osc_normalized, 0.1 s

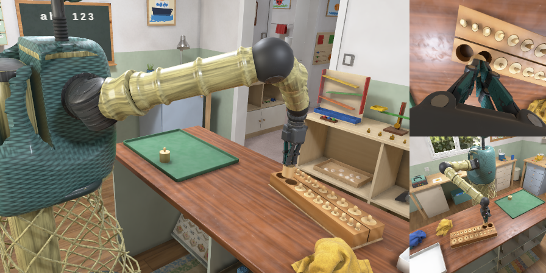R 768 -413 154, -2 0 -100, -21 -98 0, 5. Base. Camera -284 -1191 727, 57 74 -36, 80 -60 3

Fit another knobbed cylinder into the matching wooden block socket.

[0.008, -0.034, -0.030, 0.000, 0.000, 0.000, 1.00, 0.000, 0.000, 0.000]
